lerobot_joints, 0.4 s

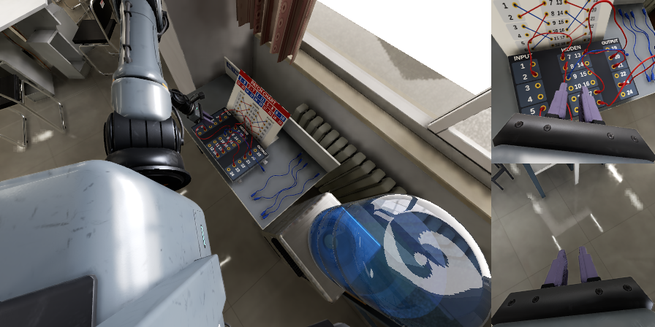R joints -2 4 -116 73 -36 -48 145, -278 34 820, -51 5 -86, -2 100 7, 24. L joints -29 103 -80 100 53 5 -86, 138 615 1014, 56 -8 -83, -4 -100 6, 24. Torso joints 637. Base. Head 74 69. Camera 175 54 1744, 10 35 -93, 96 -27 0
{"right_j1.pos": -1.8, "right_j2.pos": 3.5, "right_j3.pos": -116.1, "right_j4.pos": 73.2, "right_j5.pos": -35.6, "right_j6.pos": -47.8, "right_j7.pos": 145.1, "right_grip.pos": 25, "left_j1.pos": -28.9, "left_j2.pos": 103.1, "left_j3.pos": -79.8, "left_j4.pos": 99.6, "left_j5.pos": 53.2, "left_j6.pos": 4.5, "left_j7.pos": -86.1, "left_grip.pos": 26, "t1.pos": 636.6, "forward.pos": 0.0, "left.pos": 0.0, "turn_left.pos": 0.0, "pan.pos": 74.1, "tilt.pos": 68.7}

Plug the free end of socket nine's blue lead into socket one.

{"right_j1.pos": -1.8, "right_j2.pos": 3.4, "right_j3.pos": -116.2, "right_j4.pos": 72.8, "right_j5.pos": -35.4, "right_j6.pos": -47.6, "right_j7.pos": 145.0, "right_grip.pos": 25, "left_j1.pos": -24.5, "left_j2.pos": 112.3, "left_j3.pos": -77.1, "left_j4.pos": 117.7, "left_j5.pos": 47.7, "left_j6.pos": -0.8, "left_j7.pos": -63.0, "left_grip.pos": 26, "t1.pos": 638.2, "forward.pos": 0.1, "left.pos": 0.3, "turn_left.pos": 0.0, "pan.pos": 74.1, "tilt.pos": 68.7}
